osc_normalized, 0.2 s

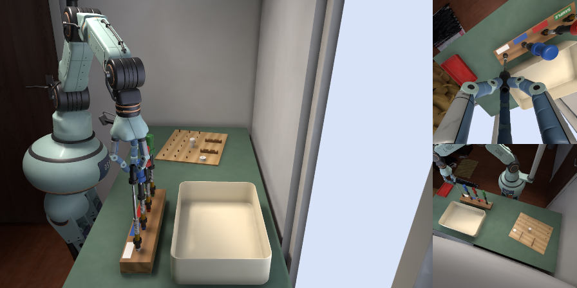R 327 -481 340, -1 -1 -100, 86 50 -1, 12, tips 0 -13 146, 11 6 146, -14 8 146. Base. Camera 525 -1290 776, 3 91 -41, 100 -2 3

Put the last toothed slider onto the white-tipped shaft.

[-0.011, 0.009, -0.047, 0.000, 0.000, 0.000, 1.00, 0.000, 0.000, 0.000, 0.000, 0.000, 0.000, 0.000, 0.000, 0.000, 0.000, 0.000, 0.000]
